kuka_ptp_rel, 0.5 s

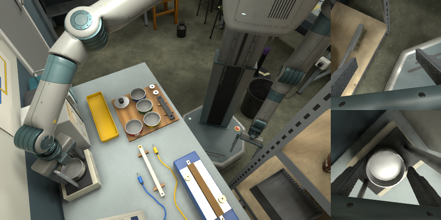R joints 75 44 -104 43 -81 65 -83, 697 -570 954, 0 -4 -100, -99 15 0, 95. L joints -9 1 -13 30 -2 8 2, 239 188 459, 46 -12 -88, -22 -97 1, 128. Torso joints 927. Base. Camera 827 -157 1667, -55 -16 -82, -26 97 -2

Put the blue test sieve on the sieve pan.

R: PTP_REL {A1 9.49, A2 5.43, A3 -0.29, A4 10.57, A5 -2.48, A6 7.68, A7 5.03}
